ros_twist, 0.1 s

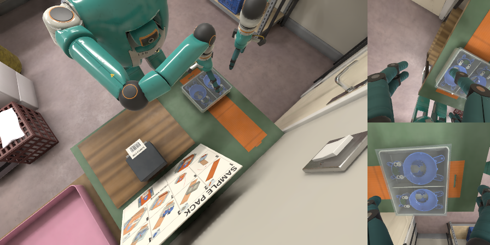R 399 92 86, 5 1 -100, -100 1 -5, 126, tips 0 -97 130, 12 95 133, -12 96 132. L 437 256 124, 1 0 -100, 39 -92 0, 84, tips 0 52 147, 12 -49 147, -12 -49 147. Base. Camera 690 -235 759, -26 18 -95, 65 76 -4

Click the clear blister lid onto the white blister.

right_twist: {linear: {x: -0.213, y: 0.004, z: 0.014}, angular: {x: 0.01, y: -0.21, z: 0.04}}
right_gripper: {position: 0.126}
right_thumb: {thumb_x: 0.000, thumb_y: 0.000, thumb_z: 0.000}
right_index: {index_x: 0.000, index_y: 0.000, index_z: 0.000}
right_middle: {middle_x: 0.000, middle_y: 0.000, middle_z: 0.000}
left_twist: {linear: {x: -0.004, y: -0.023, z: -0.043}, angular: {x: 0.01, y: 0.00, z: -1.01}}
left_gripper: {position: 0.089}
left_thumb: {thumb_x: 0.000, thumb_y: 0.011, thumb_z: -0.005}
left_index: {index_x: 0.000, index_y: -0.030, index_z: 0.001}
left_middle: {middle_x: 0.000, middle_y: -0.030, middle_z: 0.001}
cmd_vel: {linear: {x: 0.000, y: 0.000}, angular: {z: 0.00}}
